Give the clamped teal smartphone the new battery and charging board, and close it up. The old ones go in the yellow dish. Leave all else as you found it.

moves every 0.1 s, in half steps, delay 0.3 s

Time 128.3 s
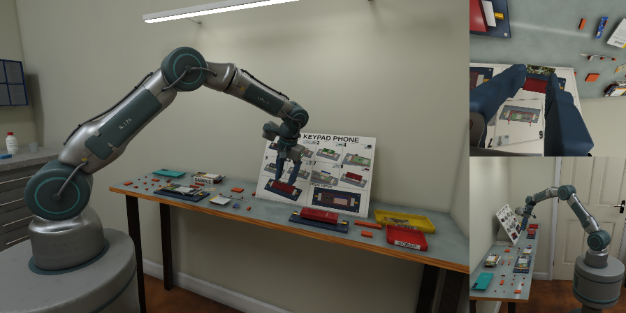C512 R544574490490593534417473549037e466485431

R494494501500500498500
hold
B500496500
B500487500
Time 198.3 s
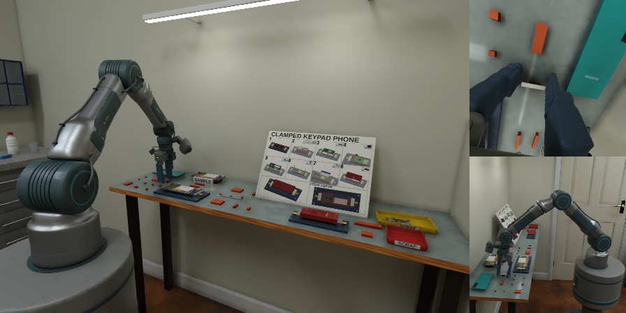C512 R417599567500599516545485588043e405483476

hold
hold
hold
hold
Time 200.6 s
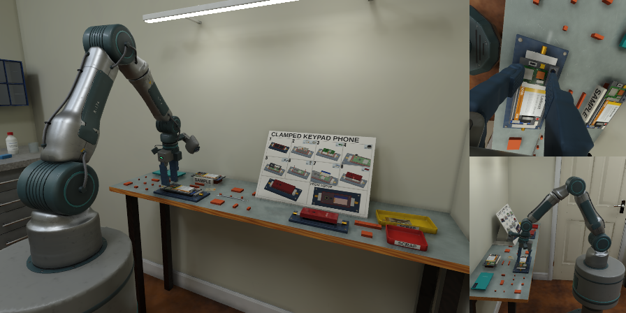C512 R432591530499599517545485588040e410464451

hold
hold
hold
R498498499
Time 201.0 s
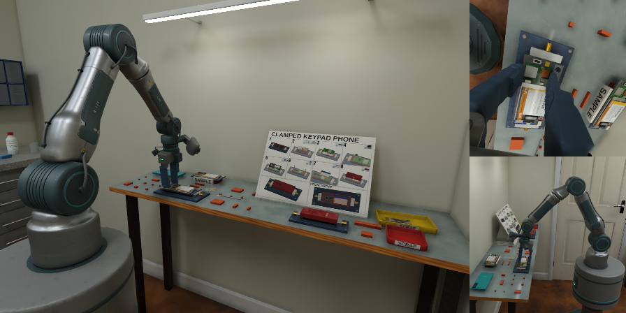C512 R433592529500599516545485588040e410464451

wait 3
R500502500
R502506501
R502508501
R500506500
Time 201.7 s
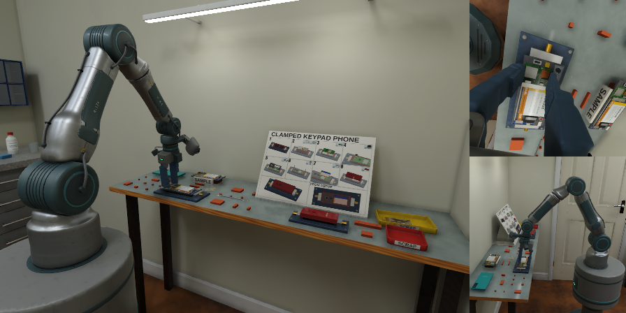C512 R433592529500599516545485588040e410464451

hold
hold
hold
R500498498500498500510
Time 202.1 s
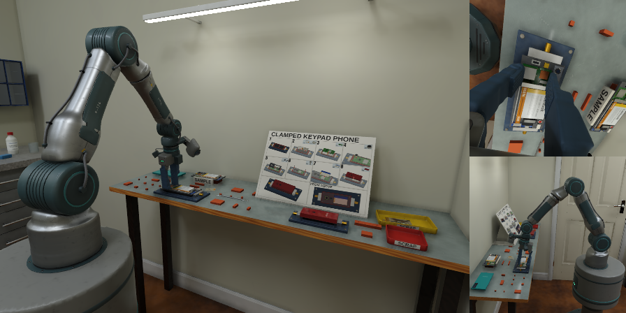C512 R433594530500599516545485588040e411465452

R500498498500498500505
R501498498500500500500
hold
hold
hold
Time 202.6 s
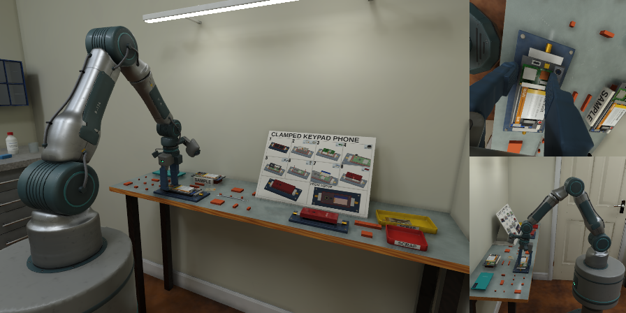C512 R433594530500599516544485588046e411465452

R500492500
R500480500
R500478500
hold
R500496500
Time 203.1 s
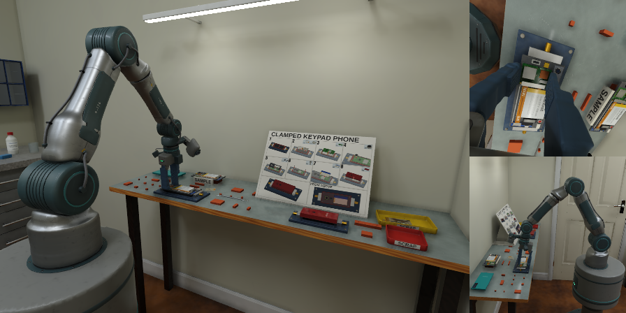C512 R433593530500599516545486588045e411465452

hold
hold
R501500471484500500540
R502504448471500499500
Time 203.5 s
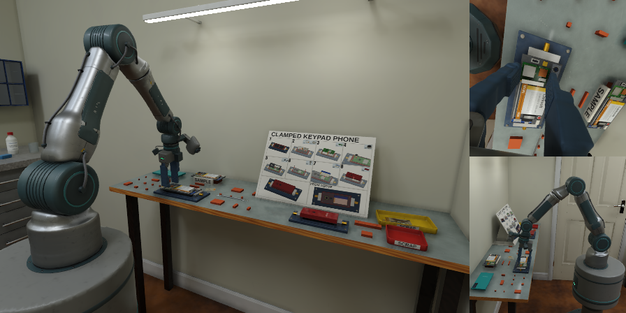C512 R433591530500599516545486588045e410464451

R502510458475500500500
R499516480487500499500
R500518492
R499516496
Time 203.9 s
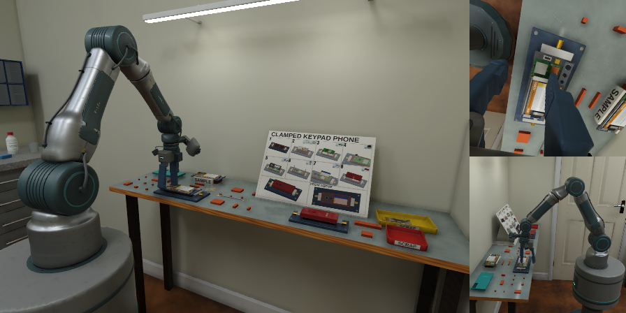C512 R433592524500600504545497589076e410465452

R501518496
R499524496
hold
hold
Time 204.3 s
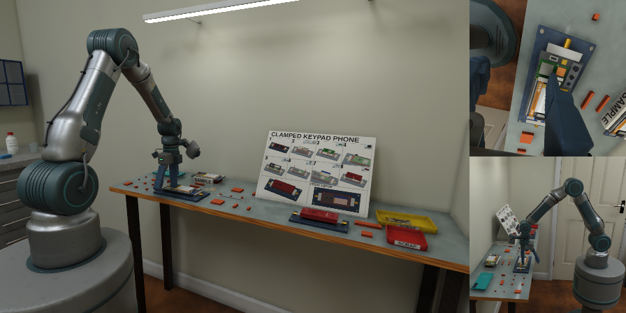C512 R433594523500600501545499590085e411466454

R499512496
R501500496
R501488496
R501476496
R500478498
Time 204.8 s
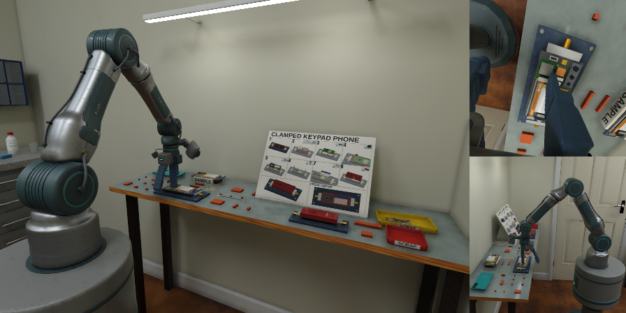C512 R433594523501600501545499590085e411466454

R500488498
hold
hold
R498474500500494500500
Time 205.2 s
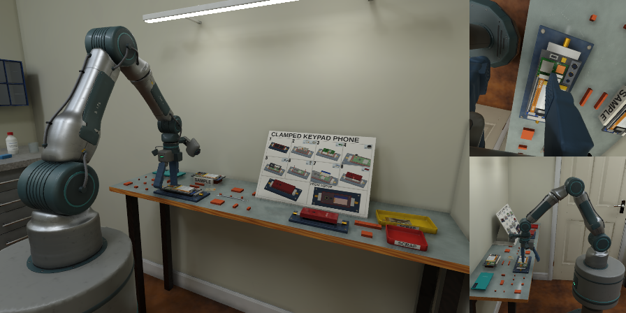C512 R433591522500600500545499590085e410465452

R496454507500486500500
R492456518500468500500
R488472528500448500500
R484484537500434500500
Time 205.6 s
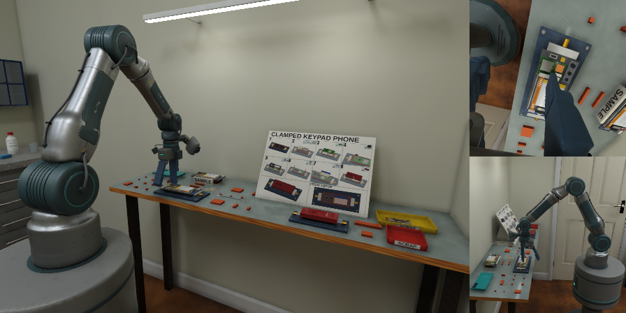C512 R433588523500600500542500591085e410464451

R481488542500428500500
R480492544500424500500
R479492542500424502500
R481492542500424502500
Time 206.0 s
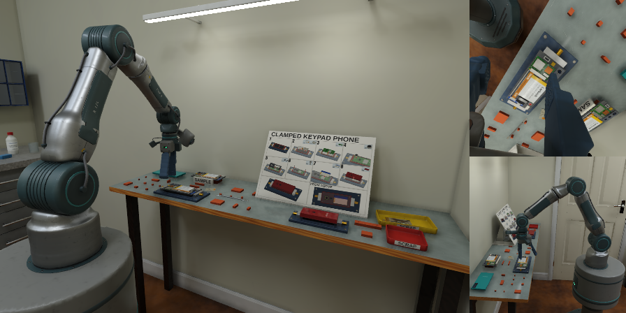C512 R430583530500600500503500600085e408464452

R482492544500424500500
R480496544500424502500
R478498544500424502505
R480498546500426502500
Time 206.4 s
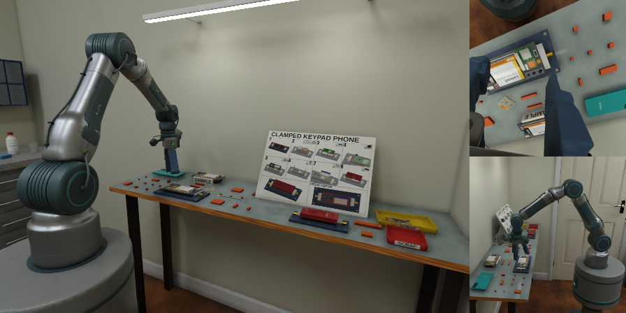C512 R426581539500600500449500586085e407467457

R477498549499426502500
R477502549499424504500
R477506549499424506500
R475506551499424506500
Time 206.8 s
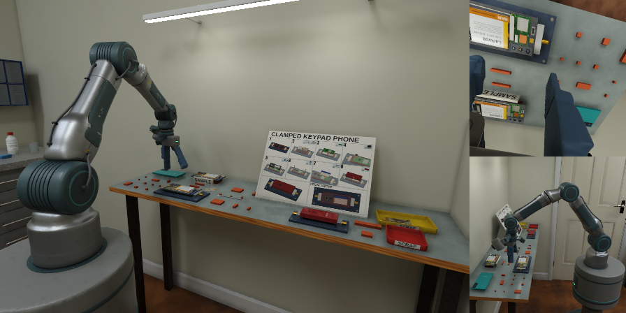C512 R422581549499600500411499546090e406472464

R474508554499424504500
R474510554499424504500
R476510553499424506500
R474510554499424506500
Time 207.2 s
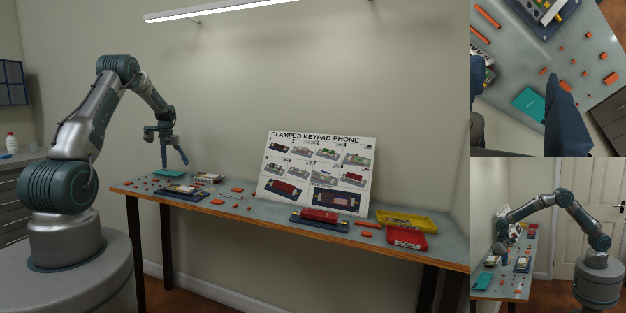C512 R417583559496600497400496498090e405480473

R476512553499426506500
R475514551499428506500
R478520546499434504500
R483532533499454502500
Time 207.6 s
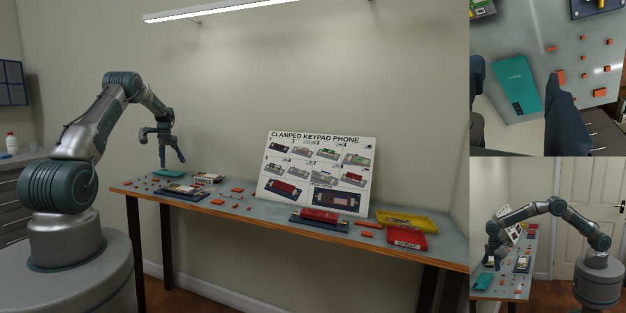C512 R410586572495600494421492439090e403491484

R492542516500474502500
R497528505500488502500
R500508500
hold
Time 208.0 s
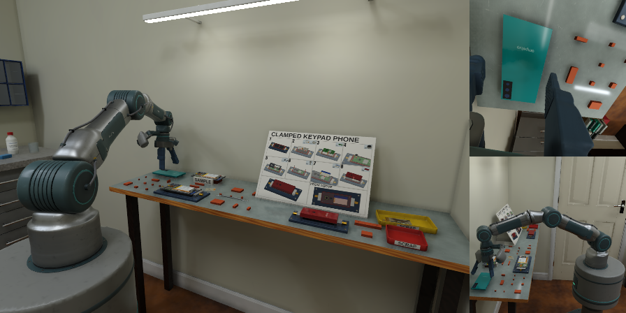C512 R406592581495599491453489412090e402506493

hold
hold
hold
R501496496
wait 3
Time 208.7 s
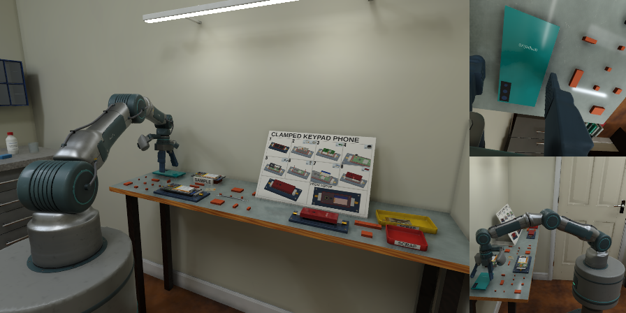C512 R406595582495599491456489411090e401509495

R503516495502500500500
R505532495
R506532499
R507518502
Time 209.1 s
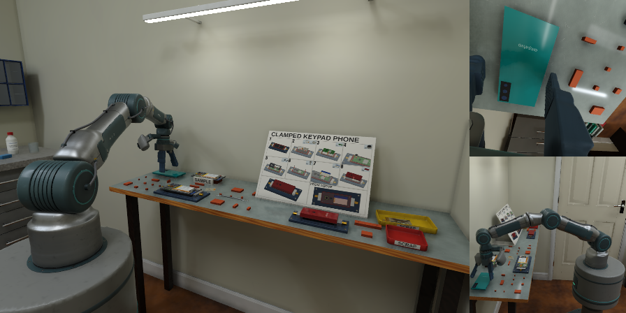C512 R406595582495599491456490411090e401509494

R504508501
hold
hold
hold
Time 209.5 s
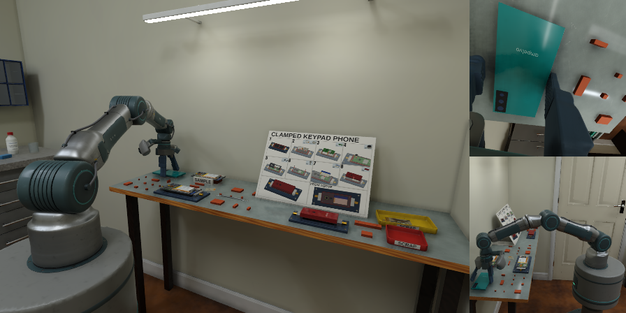C512 R407601582495599491456490411090e402511495

R501496498500500500480
hold
hold
hold
hold
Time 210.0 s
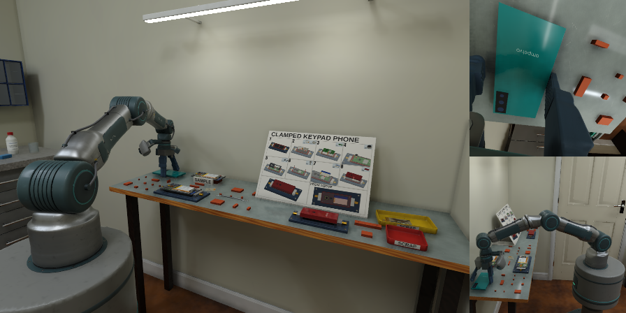C512 R407601582495600491456490411089e402512496

hold
R499498496502500500492
hold
hold
R501498498
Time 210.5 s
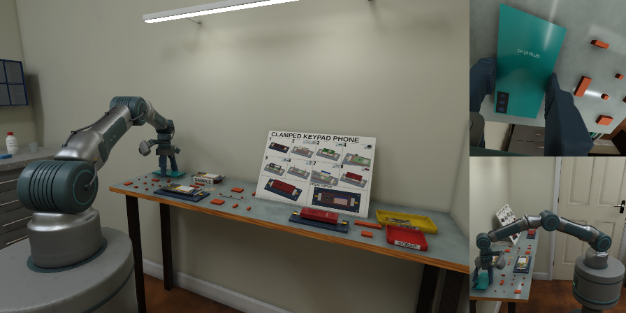C512 R407601582495600491456490411076e402512496

hold
R501490498
R501478496
R501464498
R501452498
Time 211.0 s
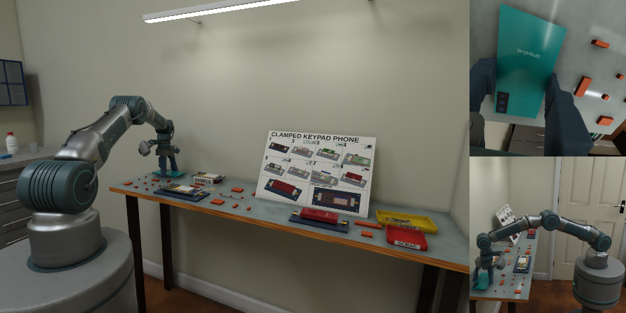C512 R407601582496600492456491411076e402511495

R501458498
R501476496
hold
hold
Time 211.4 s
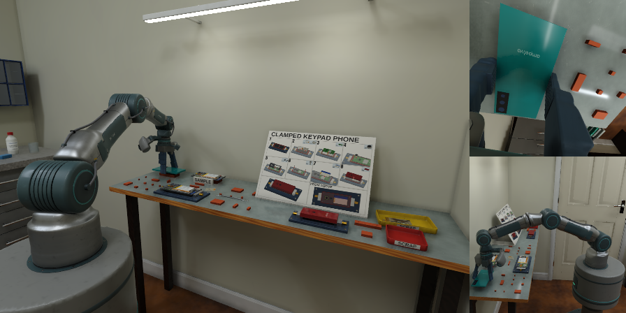C512 R407595582495600492456491411076e402509494

hold
hold
R518494456
R535492415
R546486394
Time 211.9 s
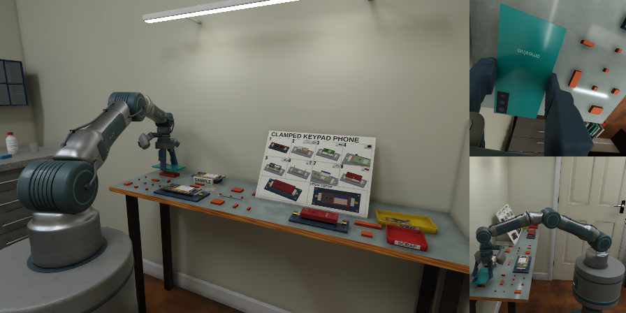C512 R407593582496600492456491411076e402508494

R545490396
R543494399
R541494399
R543492399
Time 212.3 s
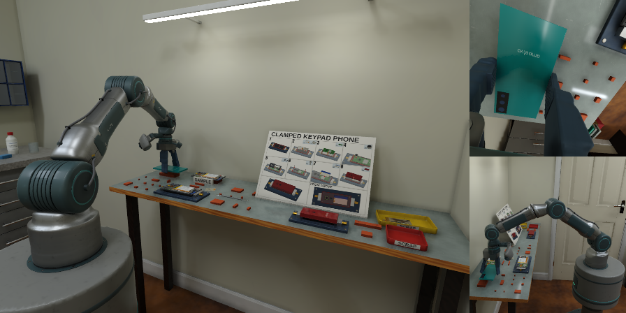C512 R413592568495600493456492411076e405492484

R545490398
R543492399
R543492399
R543492399
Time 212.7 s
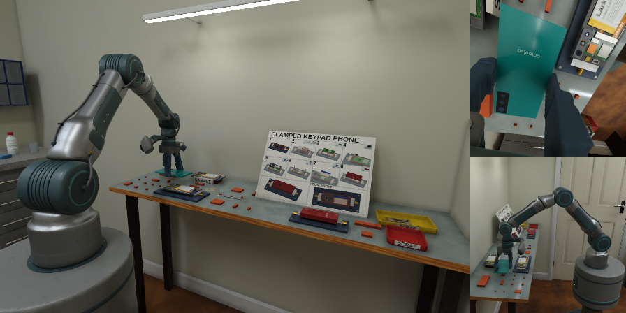C512 R423591548496600493456492411076e408478471

R542494401
R537506415
R529520433
R515530461
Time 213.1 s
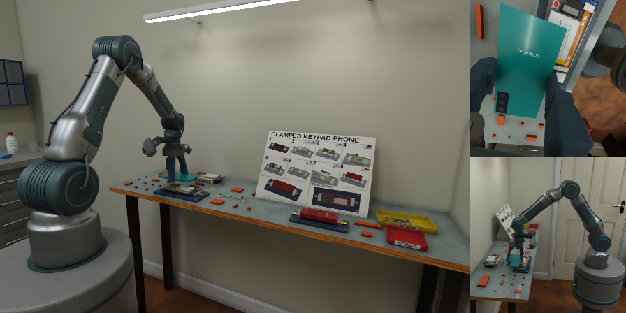C512 R432589527495600493455492411076e411468457

R505530486500498498500
R498518499
hold
hold
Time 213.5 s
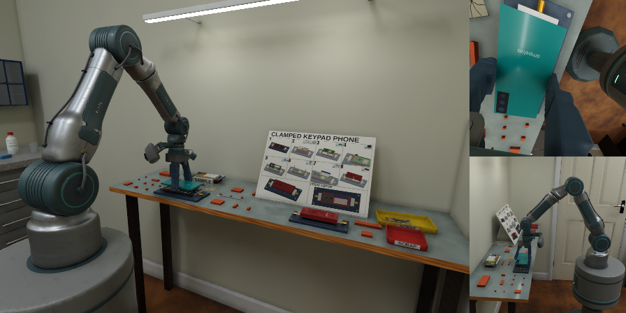C512 R439593512495600493455491411076e414465451

hold
R500498500
hold
R500498500
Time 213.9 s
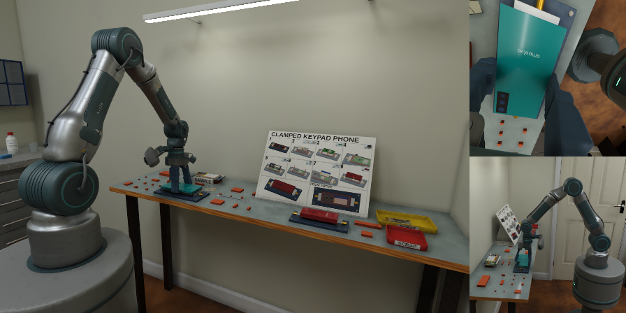C512 R438596512496600492456492411076e414466452

R500498500
hold
R498498500
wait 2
R500500498
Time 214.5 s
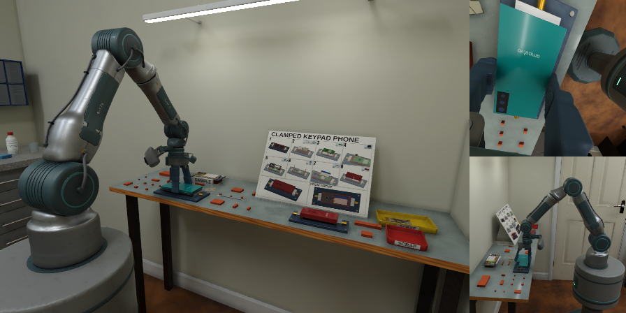C512 R438596513496600492456492411076e414466453

R500502498
R500502498
hold
R500498498500502500500
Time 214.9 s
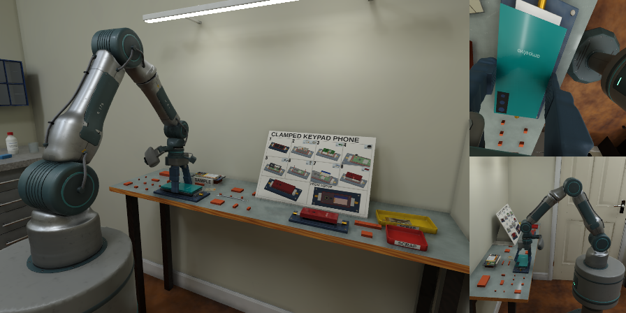C512 R438596513496600492456492411076e414466453

hold
hold
hold
hold
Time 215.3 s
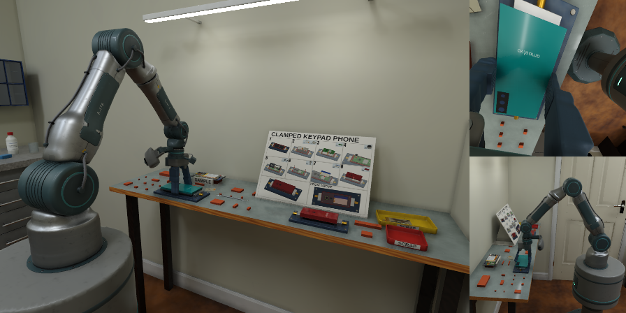C512 R438597513496600492456491411076e414466453

hold
R500496498
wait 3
R500500498
hold
R500500498
hold
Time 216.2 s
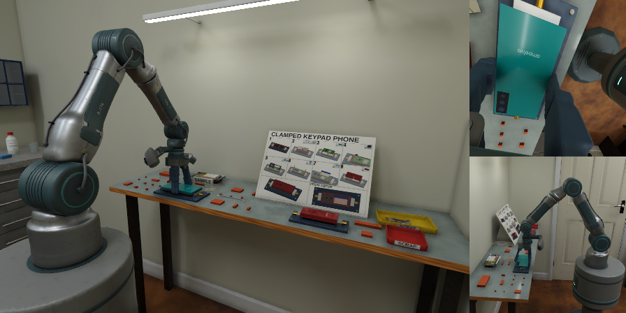C512 R438597513496600492455491411076e414466453

hold
R500498498500500500514
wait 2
R500498498
R499498496
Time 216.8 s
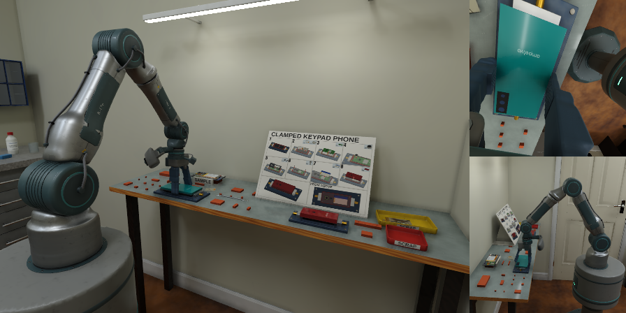C512 R438597513496600492455491411076e415466453

R497498495
R497488495
R499472494
R503466503502500500500
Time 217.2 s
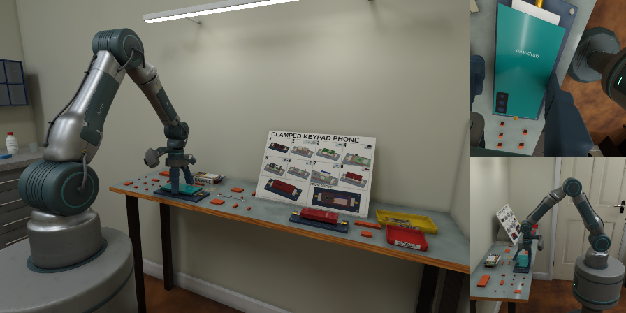C512 R438597512496600492455491411090e415466453

R511474518506500499500
R515482529509500496500
R516488533511500495500
R512492526509500496500
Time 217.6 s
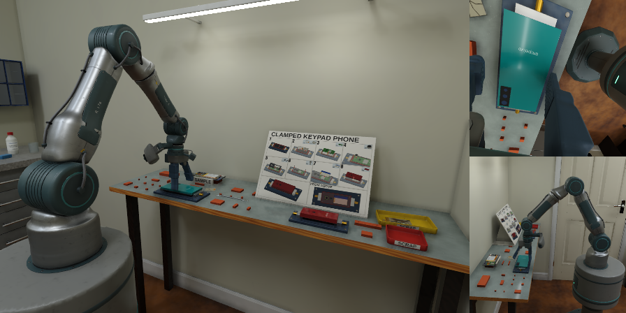C512 R438592513496600493455492411090e413464450

R507496513
hold
hold
R502504510
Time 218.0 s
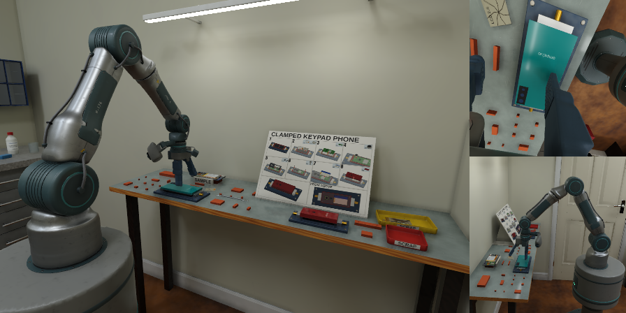C512 R441590519499600500455499411090e414465450

R507512521500498500500
R507516519
R504514509
R500512502
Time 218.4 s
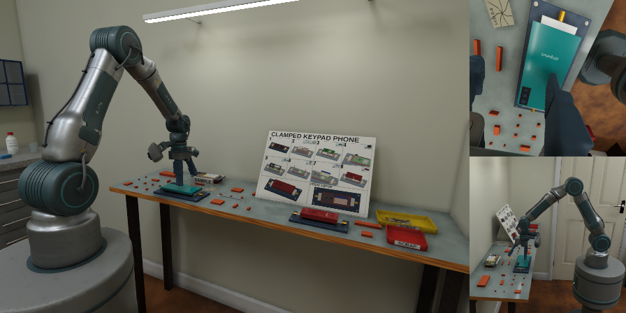C512 R442591521499600500455500411090e414465451

R500512500
R500518500
R500522498
R500524498
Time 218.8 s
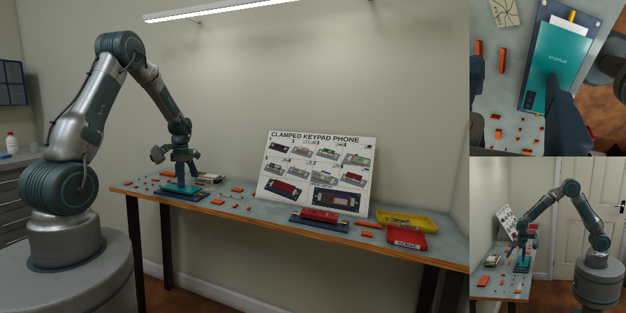C512 R443594523499600500456499410090e415467455

hold
hold
R500508500
R500494498
R498480490
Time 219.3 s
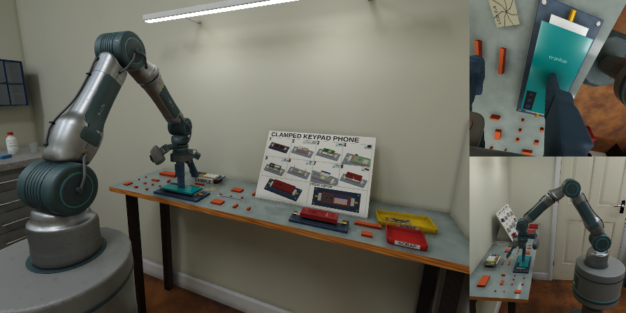C512 R443594523499600500456499410090e416468455

R491464480
R484456467
R482458461
R487472472
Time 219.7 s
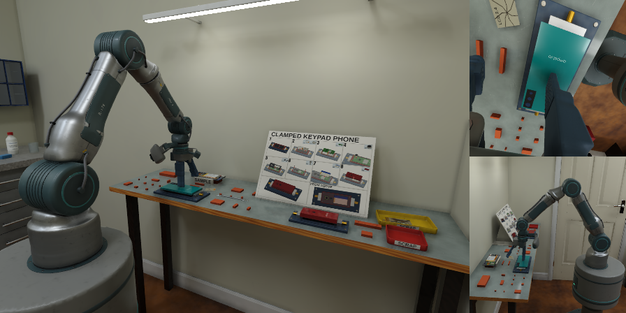C512 R443592522499600499456499410090e415467454

hold
hold
hold
R491468482
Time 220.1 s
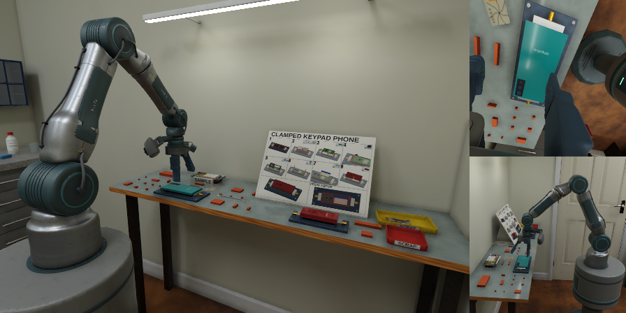C512 R440585516499600500456500410090e411462446

R483440463
R478424454
R481428455
R481430457
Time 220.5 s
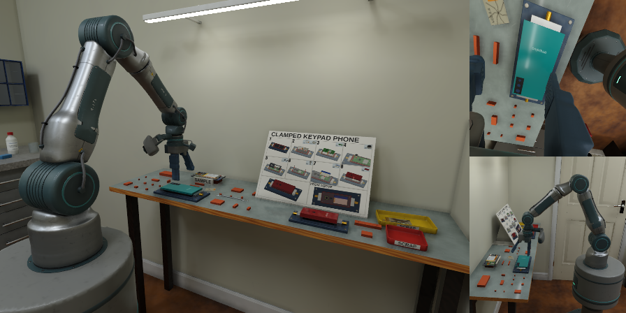C512 R439581514499600500456499410090e411461444

R482434459
R488458474
R496484491
hold
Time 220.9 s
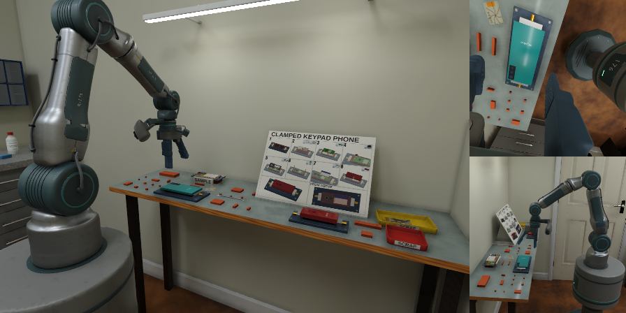C512 R435568506499600500456500410090e404454429

hold
hold
hold
hold
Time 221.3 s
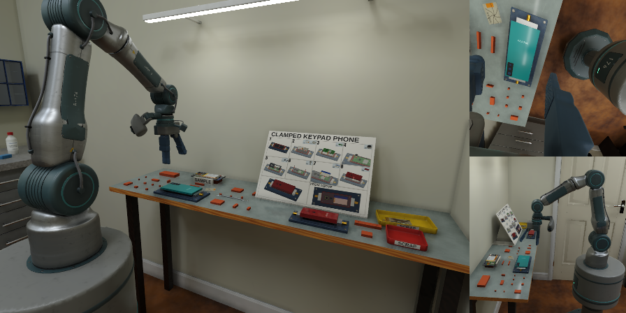C512 R433562503499600500456499410090e403453424

hold
hold
hold
hold
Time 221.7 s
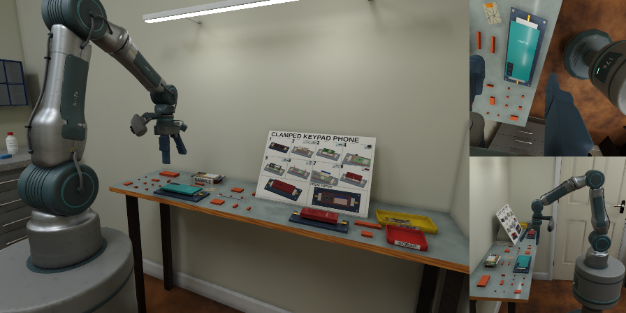C512 R433562503499600500456499410090e403453424

hold
hold
hold
hold
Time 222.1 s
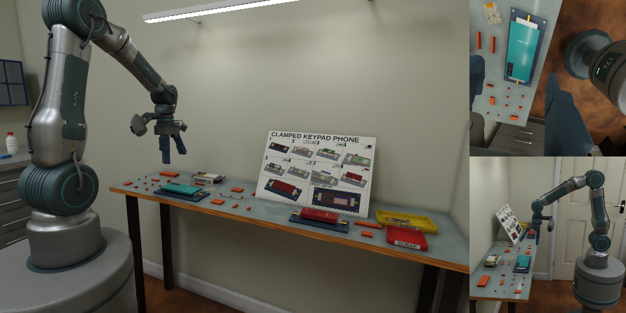C512 R433562503499600500456499410090e403453424

done
